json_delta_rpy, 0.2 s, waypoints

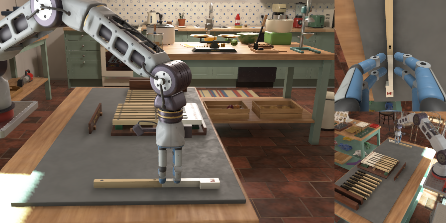R 902 -384 865, 0 1 -100, 0 100 1, 17, tips 18 -16 146, 18 17 147, -18 16 146, -18 -16 146. Base. Camera 866 -1159 1286, 4 95 -31, 100 -4 1

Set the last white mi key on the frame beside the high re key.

{"arm": {"position": {"x": 0.0, "y": 0.0, "z": -13.0}, "rotation": {"roll": -0.1, "pitch": -0.1, "yaw": 0.0}, "grip": 0.14, "thumb": {"thumb_x": 0.0, "thumb_y": 0.6, "thumb_z": 0.0}, "index": {"index_x": 0.0, "index_y": 0.1, "index_z": 0.0}, "middle": {"middle_x": 0.0, "middle_y": -0.7, "middle_z": 0.1}, "ring": {"ring_x": 0.0, "ring_y": 0.6, "ring_z": 0.0}}, "base": {"forward": 0.0, "left": 0.1, "turn_left": 0.0}}
